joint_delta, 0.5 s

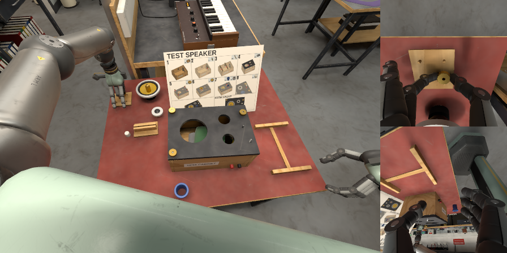R joints 112 92 -119 113 -73 30 -73, 363 -370 964, -6 57 -82, -99 -11 0, 70, tips 0 -45 145, 23 44 147, 0 43 147, -23 43 147. L joints 85 34 -126 34 -63 28 -65, 634 500 828, -1 1 -100, 96 28 -1, 20, tips 0 20 144, 23 -93 137, 0 -18 146, -23 -91 139. Torso joints 760. Base. Camera 122 15 1472, 52 12 -85, 23 -97 0

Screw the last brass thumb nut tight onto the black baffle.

R500500500500500500500501t500500500i500500500m500500500r500501500 L509507503513493493500485t500481492i500510506m500528486r500507504 B500500500
